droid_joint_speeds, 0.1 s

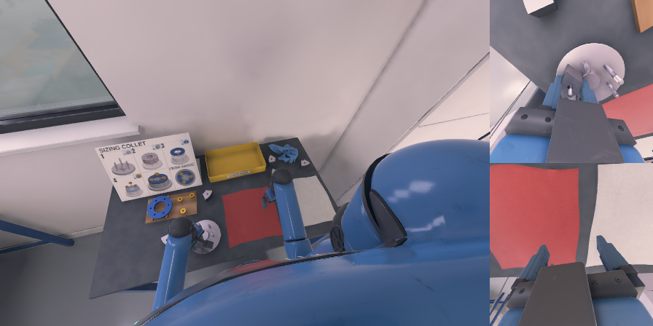R joints 15 -10 115 0 -105 -15, 358 -289 83, 0 0 -100, 0 -100 0, 94. L joints -25 -12 112 0 -99 59, 332 100 53, 0 0 -100, 56 -83 0, 37. Torso joints 810. Base. Camera 96 -28 876, 54 -22 -81, -38 -92 0

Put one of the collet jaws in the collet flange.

[0.00, 0.01, -0.01, 0.00, 0.00, 0.00, 0.00, 0.02, 0.03, -0.04, 0.00, 0.01, -0.02, 0.72, 0.000, 0.000, 0.000, 0.00]
